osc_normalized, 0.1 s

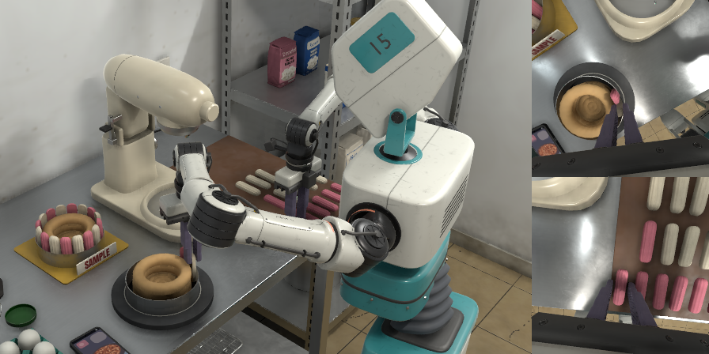R 340 -100 22, 0 0 -100, -22 -97 0, 32. L 439 230 90, 0 0 -100, -56 -83 0, 12. Camera -344 1414 1204, 38 -75 -54, -88 -47 3

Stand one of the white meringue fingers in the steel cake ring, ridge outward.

[0.000, 0.000, 0.000, 0.000, 0.000, 0.000, 0.63, 0.000, 0.000, 0.000, 0.000, 0.000, 0.000, 0.69]
